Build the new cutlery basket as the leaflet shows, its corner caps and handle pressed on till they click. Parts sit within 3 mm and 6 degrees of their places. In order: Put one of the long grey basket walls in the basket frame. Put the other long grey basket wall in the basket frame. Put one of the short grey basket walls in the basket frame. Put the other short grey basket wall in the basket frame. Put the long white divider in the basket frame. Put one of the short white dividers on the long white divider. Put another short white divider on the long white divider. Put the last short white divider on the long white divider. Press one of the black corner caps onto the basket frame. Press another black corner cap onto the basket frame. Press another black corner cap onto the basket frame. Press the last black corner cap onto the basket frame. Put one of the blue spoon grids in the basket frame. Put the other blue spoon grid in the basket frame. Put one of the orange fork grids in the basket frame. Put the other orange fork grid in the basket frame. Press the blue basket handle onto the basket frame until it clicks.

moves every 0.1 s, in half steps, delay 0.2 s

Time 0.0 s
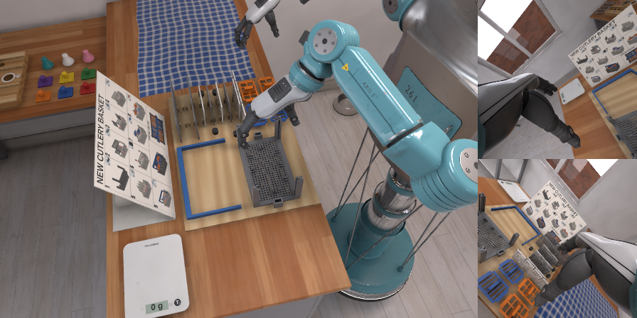C556 R510679484500600500407500462096t515488623i521606624m504606625e580579508 L513647370500600500593500538096t515512623i521394624m504394625e579620324

hold
B500495499
B498483497
B496468495
B495455492
B494448491
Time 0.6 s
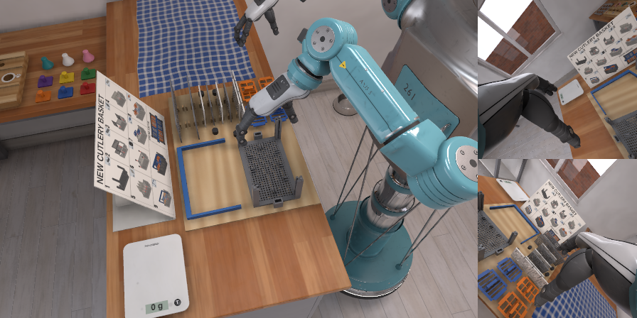C556 R509678490500600501407500463096t515488623i521606624m504606625e578579515 L511647376500600501593500537096t515512623i521394624m504394625e577621331

B494447491
B495453492
B497465494
B498481497
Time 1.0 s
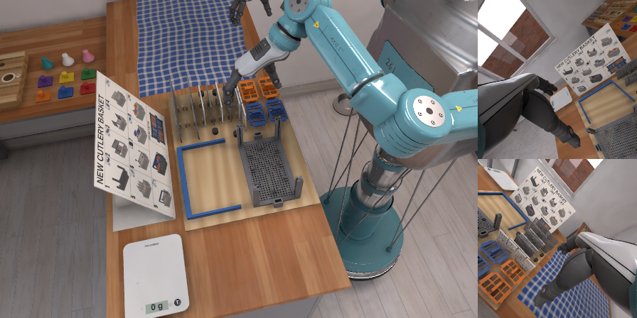C556 R505679517500600500406500466096t515488623i521606624m504606625e575579538 L503647403500600500594500535096t515512623i521394624m504394625e569620354

hold
hold
hold
hold
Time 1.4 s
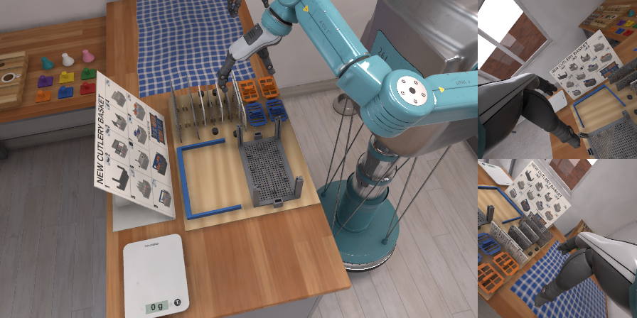C556 R504679522500600500406500466096t515488623i521606624m504606625e575579543 L502647408500600500594500534096t515512623i521394624m504394625e567620359

hold
hold
hold
hold
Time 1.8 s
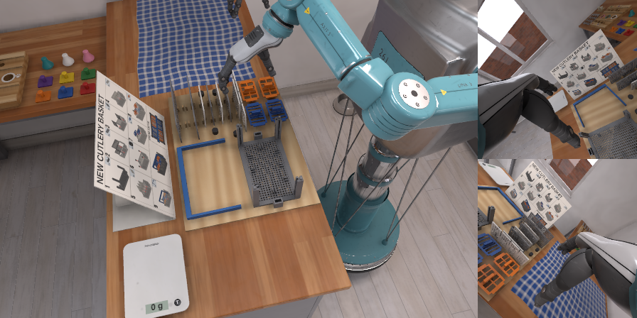C556 R504679522500600500406500466096t515488623i521606624m504606625e575579543 L502647408500600500594500534096t515512623i521394624m504394625e567620359

hold
hold
hold
R494498502499502502500
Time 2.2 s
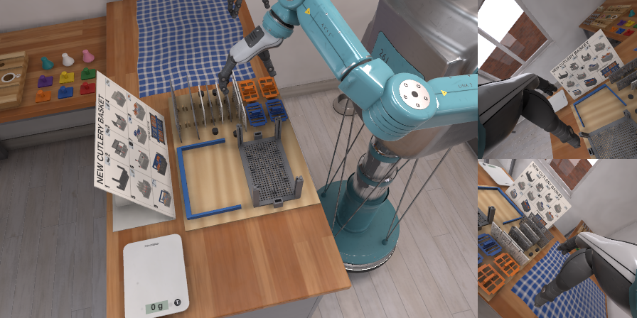C556 R504679522500600500406500466096t515488623i521606624m504606625e575579543 L502647408500600500594500534096t515512623i521394624m504394625e567620359

R485494506496504507500
R473490514494506514500
R462488521491508519500
R456486527488512522500
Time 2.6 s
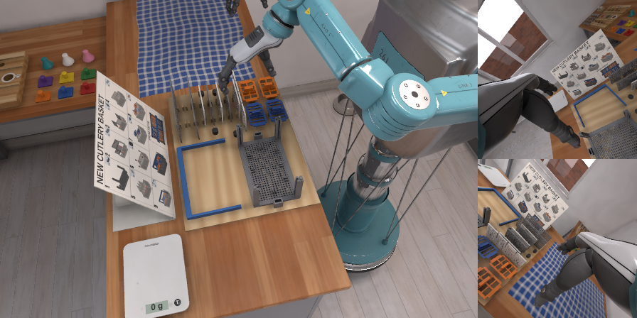C556 R501677523495600498405494469096t515488623i521606624m504606625e576581546 L502647407500600500594500534096t515512623i521394624m504394625e567620359

R447486532485516527500
R442490537486520529500e515566560
R438496545486522529500e511580561
R437504547487526527500e504590557
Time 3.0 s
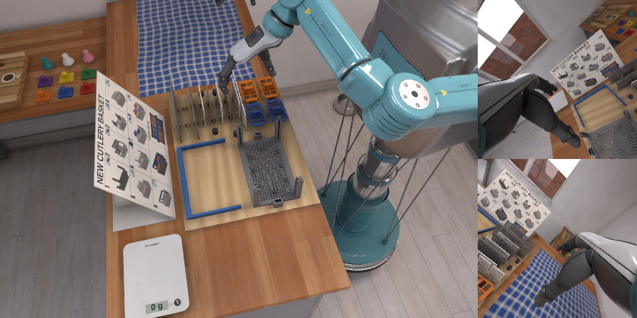C556 R489674529475596489405474481096t515488623i521606624m504606625e578592557 L502647407500600500594500534096t515512623i521394624m504394625e567621359

R436514544488528524500e494598552
R437528535488528518500e483606542
R437542520489526512500e471614531
R436554502491522505500e461616517
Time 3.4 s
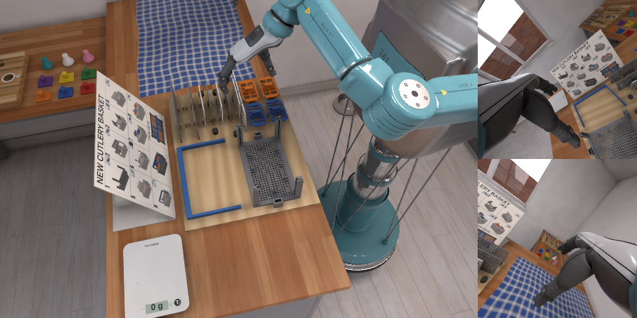C556 R475677538457590487410457502096t515488623i521606624m504606625e577612567 L502647408500600500594500534096t515512623i521394624m504394625e567620359

R437560477493518498500e446610501
R438562451495514491500e435600483
R442558427498508486500e425592472
R448552407501500483500e421580456
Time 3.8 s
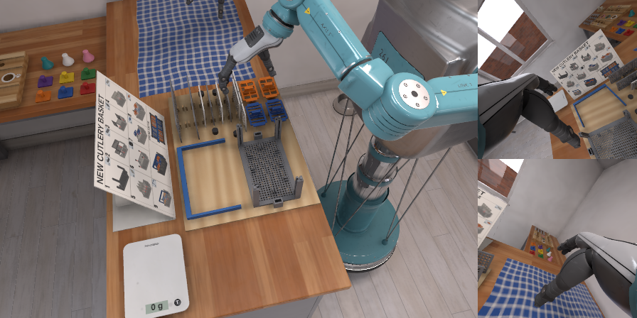C556 R462689534457589487410459517096t515488623i521606624m504606625e566635568 L502647408500600500594500534096t515512623i521394624m504394625e567620359

R455540388503492480500e417562445
R463528378507486479500e417542436
R471514371509480481500e420526431
R480500373512476482500e431514433
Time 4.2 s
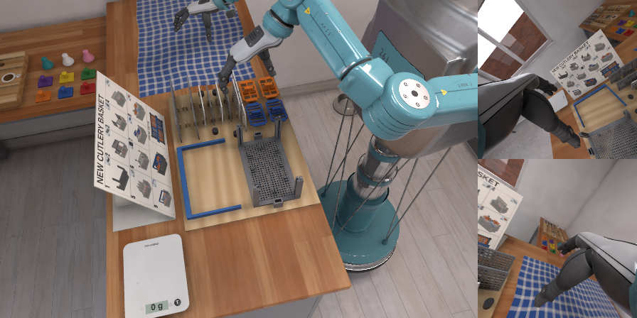C556 R453699512471595487405472512096t515488623i521606624m504606625e549649557 L502647408500600500594500534096t515512623i521394624m504394625e567620359

R488492381512476484500e436504431
R496486391513476486500e446496434
R501482404511478488500e454490440
R505482422510480491500e465490452
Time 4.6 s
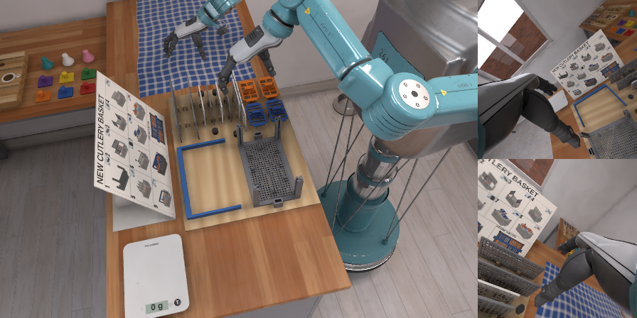C556 R450698487485598492402484493096t515488623i521606624m504606625e535650542 L502647408500600500594500534096t515512623i521394624m504394625e567620359

R504482441510484493500e474488460
R504486457507488496500e481490470
R503490474503494497500
R501496489502498499500
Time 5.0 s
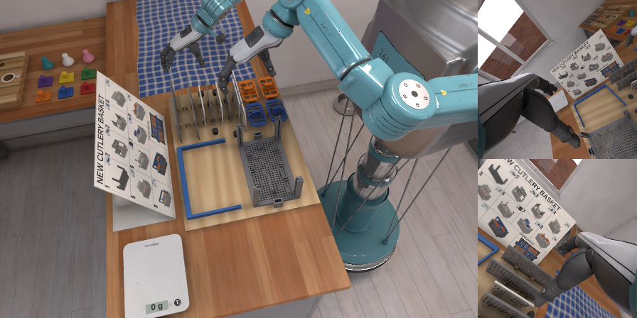C556 R451694473491600497402490480096t515488623i521606624m504606625e529648533 L502647408500600500594500534096t515512623i521394624m504394625e567620359

hold
hold
R502514499t500501501i500499501m500498500 L509498481t500499500i500501500m500502500
R502530499t500507501i500493501m500493500 L517498458t500493501i500507501m500507500
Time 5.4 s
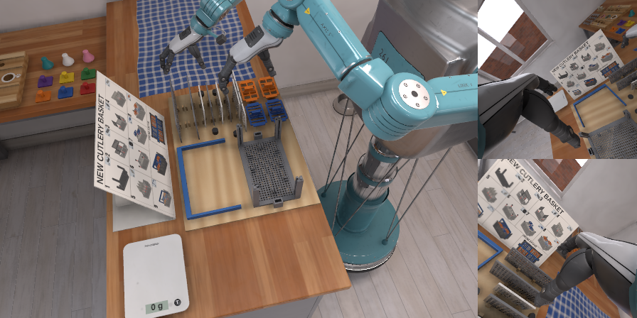C556 R451694472491600498403491479096t515488623i521606624m504606625e529647532 L502647408500600500594500534096t515512623i521394624m504394625e567620359

R502538499t500511501i500488501m500488500 L528500430t500488501i500512501m500512500
R500538500t500515501i500486501m500488500 L537500410t500485501i500514501m500512500
R500540500t500513500i500488500m500488500 L544500400t500487500i500512500m500512500
R500542500t500512500i500489500m500488500 L545500397t500488500i500511500m500512500e557510417
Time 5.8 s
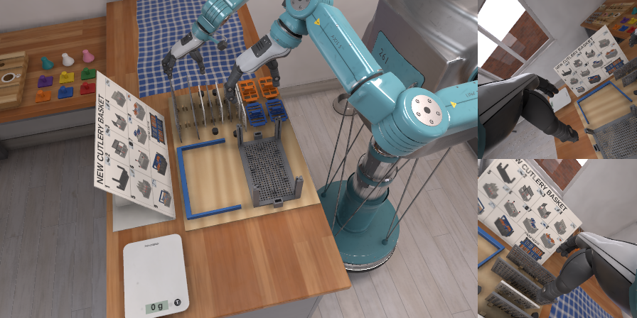C556 R452701472491600498403491479080t515499624i521593626m504595625e529650532 L508647394500600500594500534079t515500624i521407626m504405625e572623347

R500542500500498500500t500513500i500490500m500488500 L545500396t500487500i500511500m500512500e566510419
R500540500t500513500i500489500m500488500 L543500396t500488500i500511500m500512500e568512426
R502540499t500511500i500488500m500488500 L543500396t500496500i500502500m500501500e570514434
R502540499t500509500i500488500m500488500 L545500396t501485498i500509499m500504499e576514439
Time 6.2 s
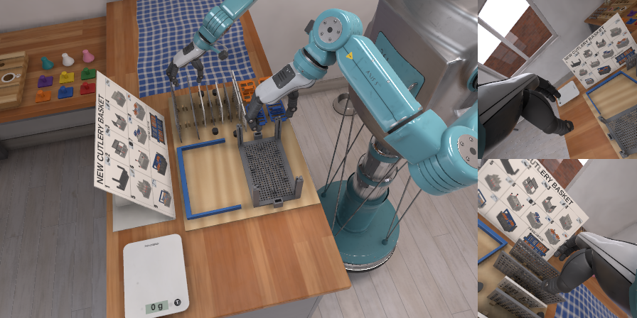C556 R452710472491600498403491479050t515515624i521579626m504580625e529654531 L517647372499600500594500534049t515485625i521421626m504420625e586625330

R500540500t500509500i500487500m500488500 L545500396t500499500i500503500m500504500
R498538501t500509500i500494500m500489500 L543502396t500494499i500507499m500505499
R500530500t500508500i500494500m500495500 L543504396t501483496i500514497m500509499
R500520500t500504500m500497500 L543504396t499503500i500499500m500501500
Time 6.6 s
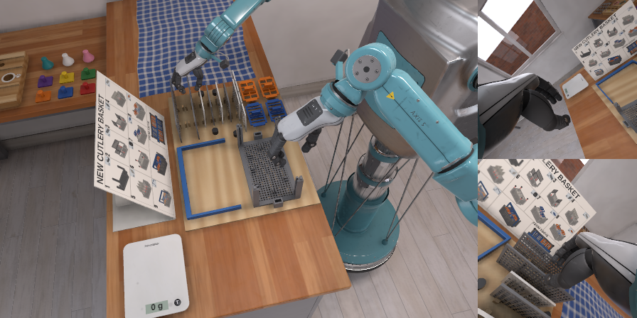C556 R452718472491600498403491479024t515526625i521565626m504565626e530657529 L527647350500600500594500534037t516478624i521427625m504425625e603629318

R500512500t500501499i500497499 L545508396500502500500m500499501
R500510500t501509497i500492497m500495498 L543512398t499512502
Rt500502500i500500499m500499500 L541518405
Ri500502501 L536520415
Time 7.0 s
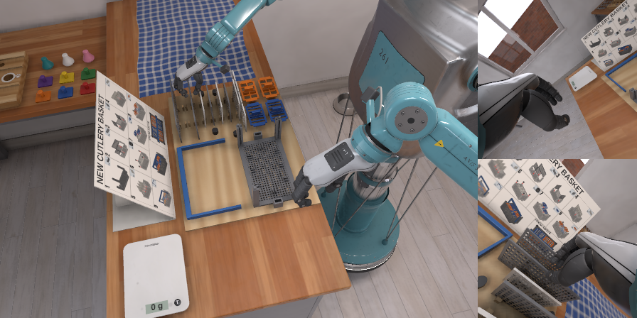C556 R452721472491600498403491478014t516532624i521560625m504561625e530659529 L536649328500600500594500533038t515479624i521427625m504426625e620633311

L527522434
L520526453
L511524472
L506520486
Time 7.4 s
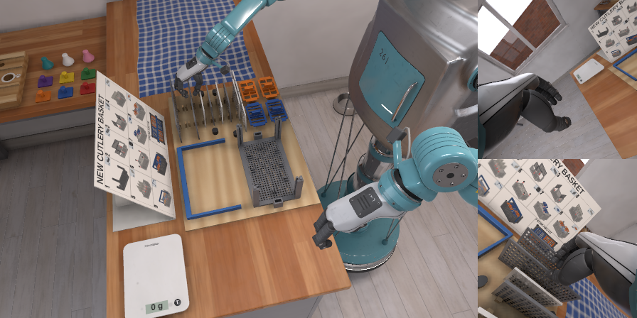C556 R452721472491600498403491478014t515532624i521562626m504561625e530659529 L542653314500600500594500533040t515481624i521426625m504426625e631635310

L502514493
L501510498
hold
hold
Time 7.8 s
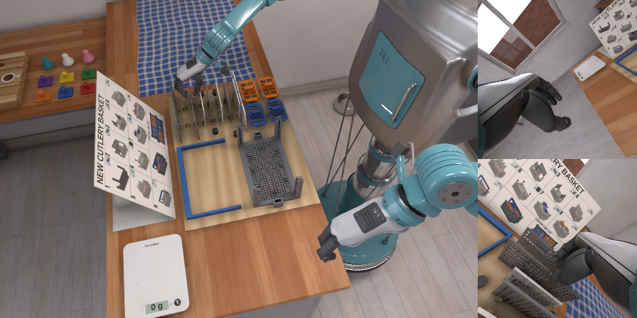C556 R452721472491600498403491478015t515532624i521562626m504561625e530659529 L543657311500600500594500533040t515481624i521426625m504426625e633636309

hold
R497510505
R496522507498502501500
R497528505
R498526501
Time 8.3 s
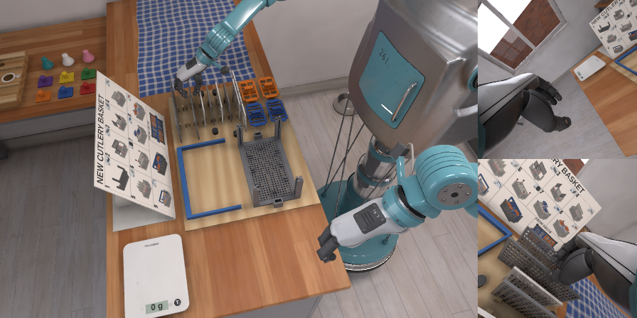C556 R451724473491600498403491479015t515532624i521562626m504561625e530660528 L543657311500600500594500533040t515481624i521426625m504426625e633636309

R498522501
R499516498
R500508500
R498506501
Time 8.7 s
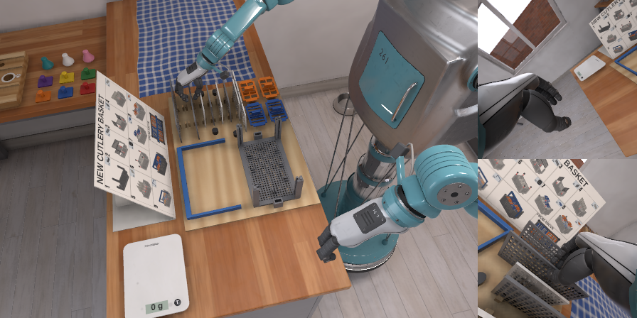C556 R451728473491600497403491479015t515532624i521562626m504561625e530662527 L543657311500600500594500533040t515481624i521426625m504426625e633636309

hold
hold
hold
Rt500505500i500494500m500495500
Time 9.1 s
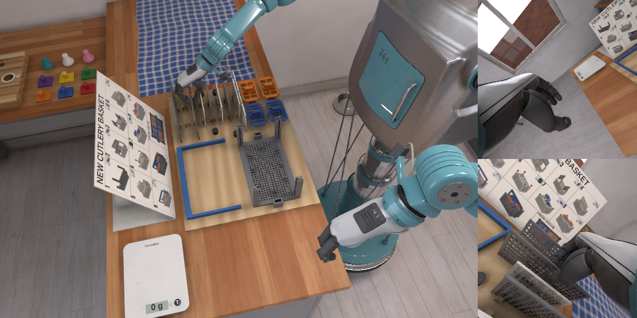C556 R451729473491600497403491479015t515532624i521562626m504561625e530663527 L543657312500600500594500533040t515481624i521426625m504426625e633636309

hold
Rt500505500i500494500m500494500
Rt500505500i500494500m500494500
Rt500504500i500494500m500494500
Rt500500499i500497499m500499499
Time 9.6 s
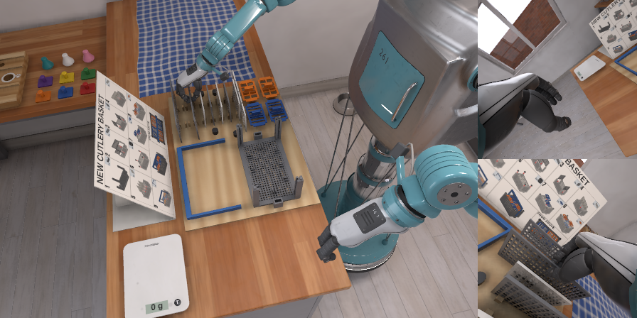C556 R451729473491600497403491479003t515538625i521555626m504555626e530663527 L543657312500600500594500533040t515481624i521426625m504426625e633636309

Rt501508497i499494497m500498498
Rt502517493i499490495m500496497
Rt502524491i499490494m500494497
Rt502523491
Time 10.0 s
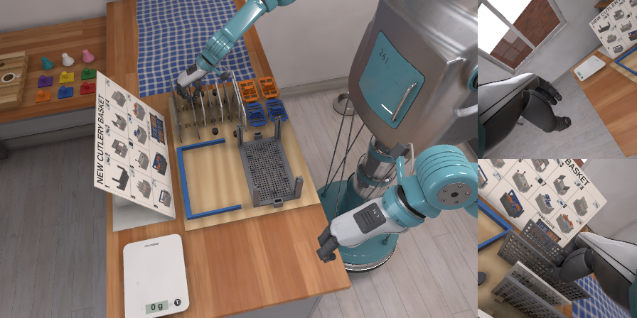C556 R451729473491600497403491479000t515537624i521551626m504553625e530663527 L543657312500600500594500533040t515481624i521426625m504426625e633636309

Rt502523491i499488494m501494497
Rt502521492i499486494m501493497
R500490500t502520492
R500472500e496480509
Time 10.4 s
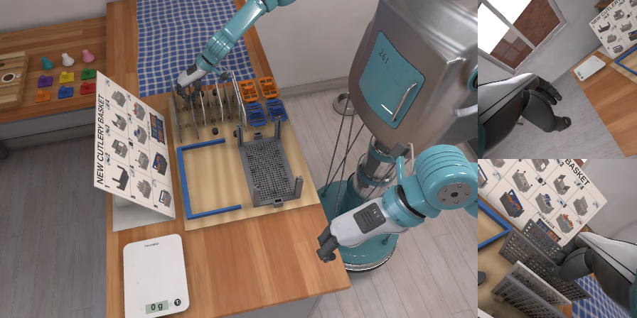C556 R451729473491600498403491479000t515540624i521553626m504553625e530663527 L543657312500600500594500533040t515481624i521426625m504426625e633636309

R503448497 Le504494499
R506422492
R515410479
R528412461
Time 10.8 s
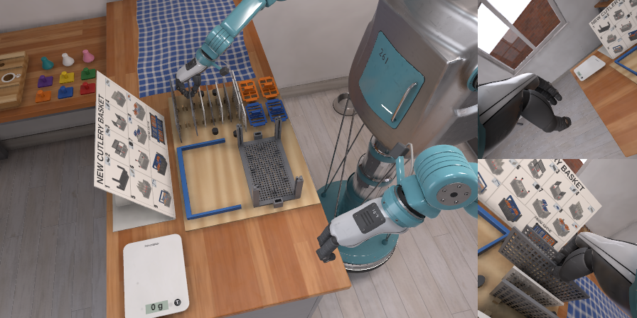C556 R451719472491600497403490480000t515540624i521553626m504553625e530657529 L543656312500600500594500533040t515481624i521426625m504426625e633635309

R542424442
R551440431
R557454423
R560464420e481490464
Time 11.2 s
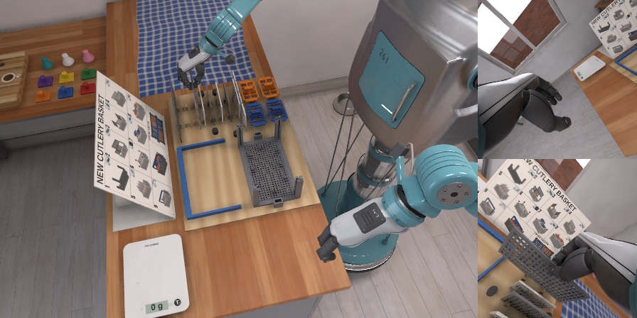C556 R459703461491600497403490479000t515540624i521553626m504553625e528653529 L543657312500600500594500533040t515481624i521426625m504426625e633635309

R562472418e482492457
R563480415e481496447
R562486413
R565492415
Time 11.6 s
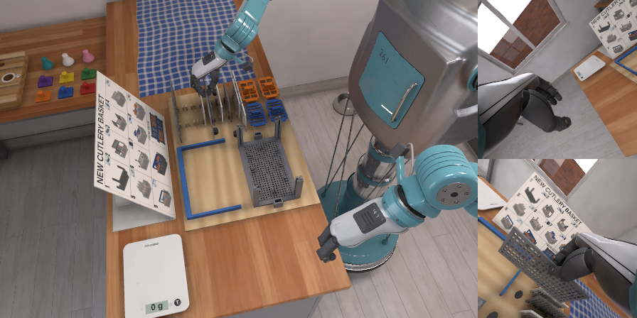C556 R472696444491600497403490480000t515540624i521553626m504553625e524651520 L543657312500600500594500533040t515481624i521426625m504426625e633635309

R563494415
R565498415
R560498418e494502421
R554498426e497500426
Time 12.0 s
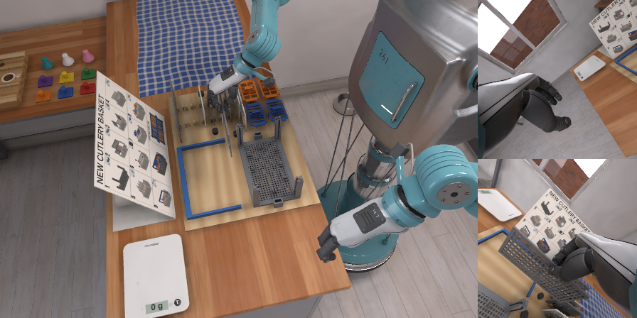C556 R486695426491600497403490480000t515540624i521553626m504553625e522653505 L543657312500600500594500533040t515481624i521426625m504426625e633635309

R545498439e501500437
R537502454m500492496e503502451
R524502468
R515504479
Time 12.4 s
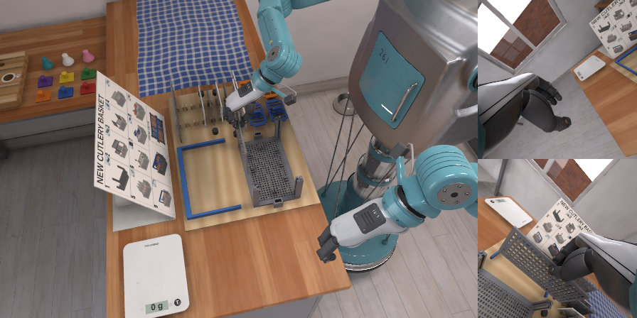C556 R496695412491600498403491479000t515540624i521553626m504553625e522653492 L543657311500600500594500533040t515481624i521426625m504426625e633635309

R509506487
R505506494
R503504497
hold
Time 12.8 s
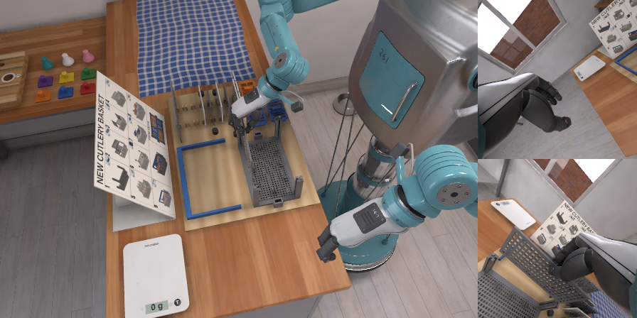C556 R498696409491600498403491480000t515540624i521553626m503553625e522654489 L543657312500600500594500533040t515481624i521426625m504426625e633635309

hold
hold
R500512500502496499500
R502524499504492501500
R502530499504492501500
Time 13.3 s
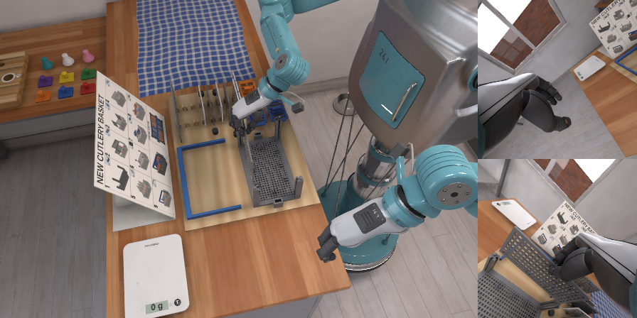C556 R498697409491600498403491479000t515540624i521553626m503553625e523655489 L543657312500600500594500533040t515481624i521426625m504426625e633635309

R502526499502494501500
R502520499
R500514500
R500510500
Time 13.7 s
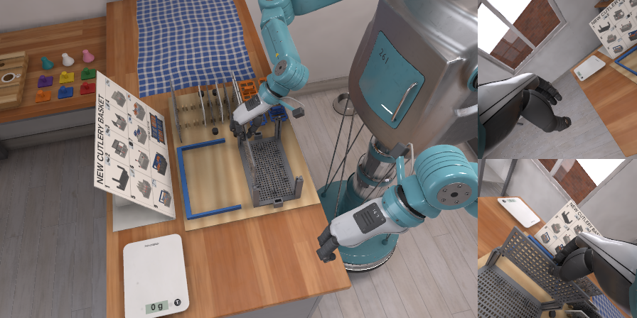C556 R499702409490600500404491474000t515540624i521553626m503553625e523657489 L543657311500600500594500533040t515481624i521426625m504426625e633635309

R500508500
hold
hold
hold
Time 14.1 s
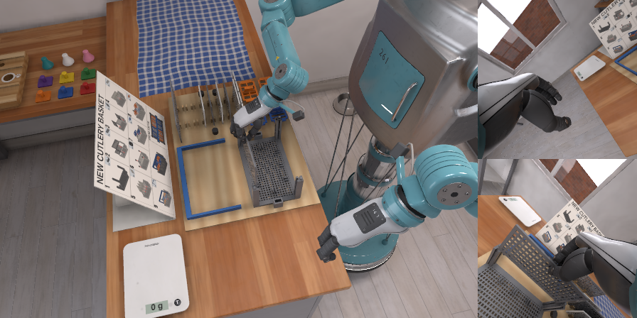C556 R499704409490600500404491474000t515540624i521553626m503553625e523658489 L543657312500600500594500533040t515481624i521426625m504426625e633635309

R500492500
R500484500
R500482500t501519492m501491495
R500486500
R500490500
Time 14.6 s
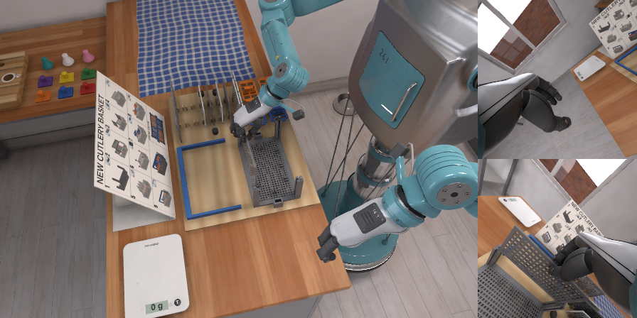C556 R499702409490600500404491474000t515540624i521553626m503553625e523657489 L543657312500600500594500533040t515481624i521426625m504426625e633635309

R500494500
R500496500
hold
hold
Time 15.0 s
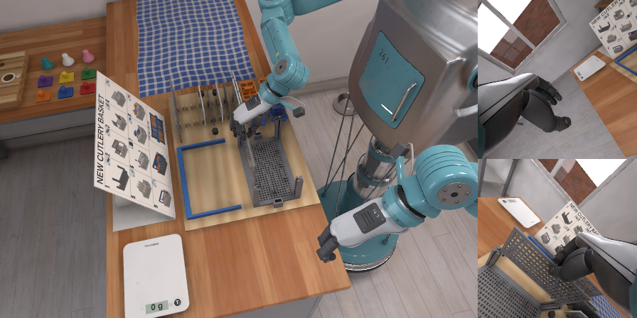C556 R499701409490600500404491474000t515539624i521553626m503552625e523657489 L543657312500600500594500533040t515481624i521426625m504426625e633635309

hold
R500506500
R500512500498498501500
R500514500
R498512501
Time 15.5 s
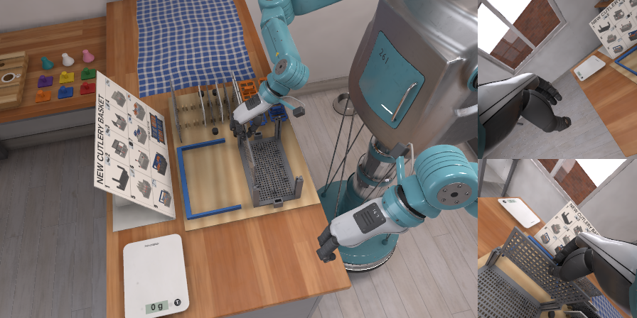C556 R499701409490600500404491474000t515539624i521553626m503552625e523657490 L543657312500600500594500533040t515481624i521426625m504426625e633635309

R500510500
R500508500
hold
hold
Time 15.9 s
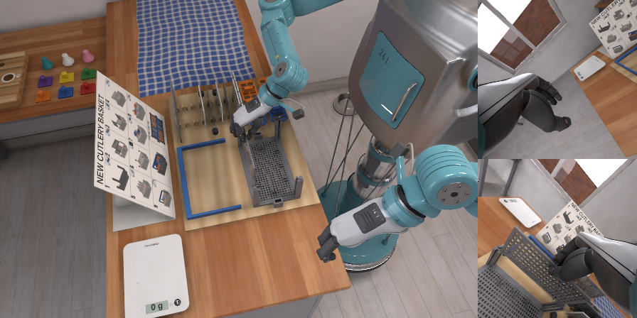C556 R499704409490600499404490473000t515539624i521553626m503552625e523658490 L543657312500600500594500533040t515481624i521426625m504426625e633635309

hold
R500514500e499500498
R500534500e502508499
R500556500
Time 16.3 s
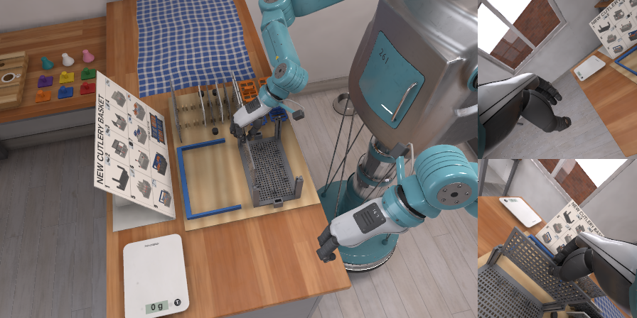C556 R499705409490600499404490473000t515539624i521553626m503552625e523658490 L543657312500600500594500533040t515481624i521426625m504426625e633635309

R500568500
R500568500
R500562500
R500550500
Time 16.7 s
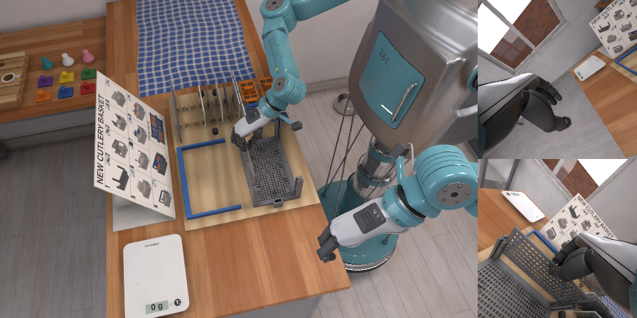C556 R499718409490600499404490473000t515539624i521553626m503552625e526665490 L543657312500600500594500533040t515481624i521426625m504426625e633635309

R500536500
R500524500
R500518500500498500500
hold
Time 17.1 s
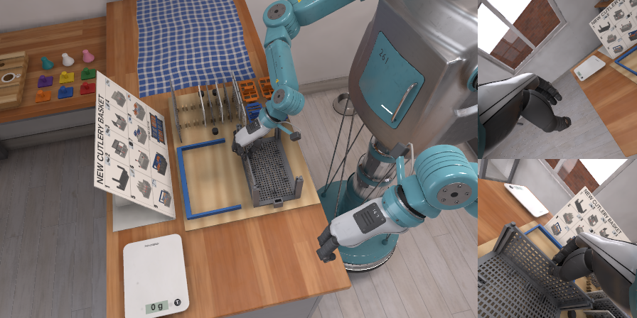C556 R499727409490600499404490473000t515539624i521553626m503552625e527669489 L543657312500600500594500533040t515481624i521426625m504426625e633635309

hold
Rt500515495i500489496m501494497
R500504500t500505499i500496499m500498499
Rt500499500i500501500m500501500
Rt500499500
Rt500498500i499502500m500502500
Ri499502500m500503500
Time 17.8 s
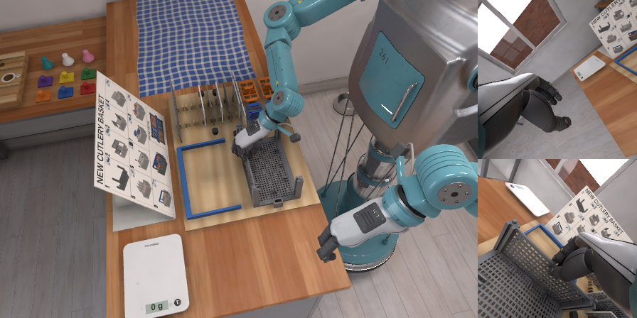C556 R498727409490599499404490472001t515538625i521554626m503553625e528669489 L543657312500600500594500533040t515481624i521426625m504426625e633635309

Rt500495499i500507499m500506500
Rt500494499m500506500
Rt500496500m501505501
hold
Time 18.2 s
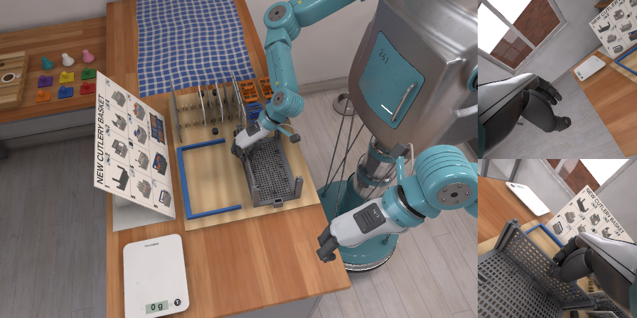C556 R499728409490600499404490472009t515535624i520558625m503558625e528669489 L543657312500600500594500533040t515481624i521426625m504426625e633635309

R500496500e496492501
R500480500e492484502
R495462506e490478507
R474458526
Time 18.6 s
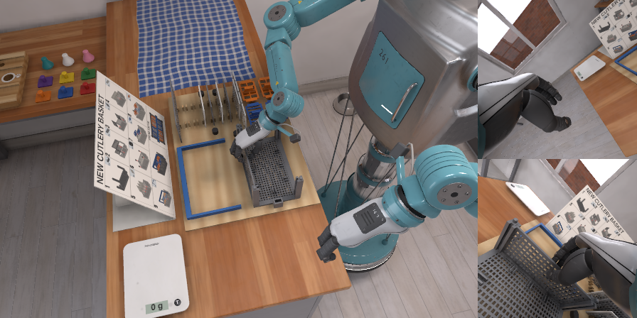C556 R499727409490600499404490472015t515531624i521562625m504561625e527668489 L543657312500600500594500533040t515481624i521426625m504426625e633635309

R448464550500502500500
R428476569
R422486577499502498500
R419494580e495478564
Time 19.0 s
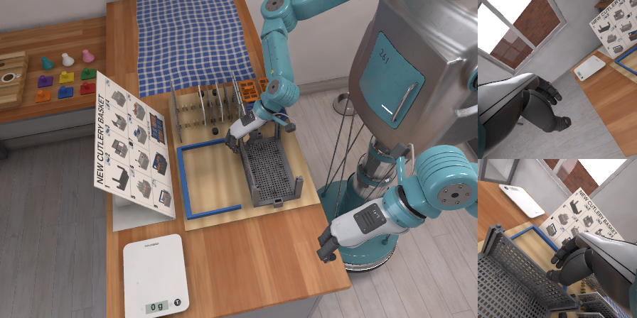C556 R491719416490600499404490473015t515532624i521562625m504561625e525663498 L543657311500600500594500533040t515481624i521426625m504426625e633635309

R417496580498502501500e498478557
R419496580498504501500e502482551
R419496580e504486544
R419498580500502500500e504488536
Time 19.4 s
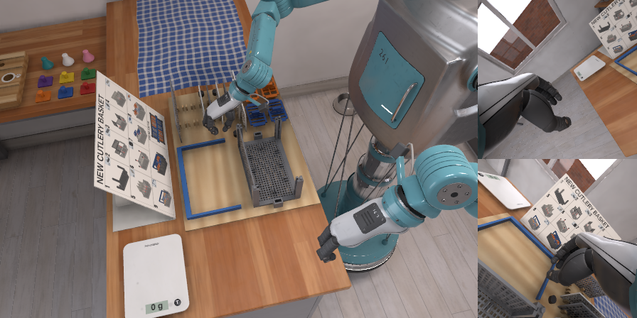C556 R474718433491600498404491474015t515532624i521562625m504561625e524659511 L543657311500600500594500533040t515481624i521426625m504426625e633635309

R419500580500504500500e501486527
R419500580
R419502580500502500500
R424502576500502500500
